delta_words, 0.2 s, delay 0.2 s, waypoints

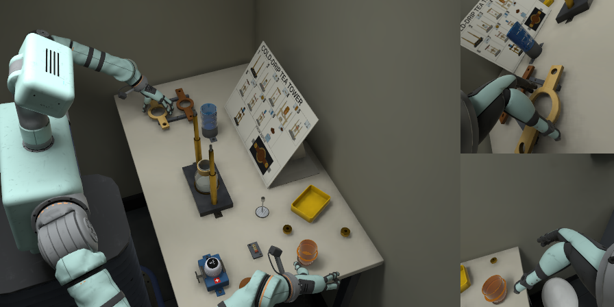R 197 1073 569, 25 64 72, 94 0 -33, 81, tips 13 -10 103, 18 89 104, 3 90 105. L -287 1227 1307, -1 100 -1, -100 0 10, 81, tips 12 11 103, 18 -89 104, 3 -89 105. Base. Camera 2012, -1 75 67, 100 1 0

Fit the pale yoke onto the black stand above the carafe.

R right 0 tipaway 0t500500500i500500500 L down 3 tipaway 0t500496501i500504501m500505500 B500500500
